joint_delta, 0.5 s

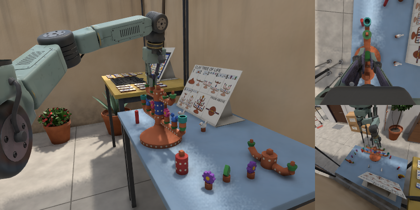R joints -79 108 86 64 92 99 101, 655 510 254, -2 29 -96, 100 9 0, 11. Torso joints 616. Base. Camera 386 -325 408, 31 91 -29, 94 -34 -5

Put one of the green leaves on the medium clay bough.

R500500500500500500500517
